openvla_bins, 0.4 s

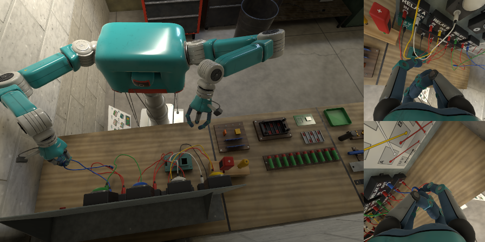R -455 165 716, -1 75 66, -2 -66 75, 0, tips 0 22 80, 5 0 121, 0 -7 98, -5 0 122. L 56 18 727, -19 86 48, -23 44 -87, 0, tips 0 -22 80, 15 0 123, 0 7 98, -15 0 123. Base. Camera 1860, 1 -42 -91

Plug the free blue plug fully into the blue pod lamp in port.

136 124 114 120 138 149 0 128 128 128 128 128 128 128 128 128 128 128 128 128 128 128 128 128 128 0 128 128 128 128 128 128 128 128 128 128 128 128 128 128 128
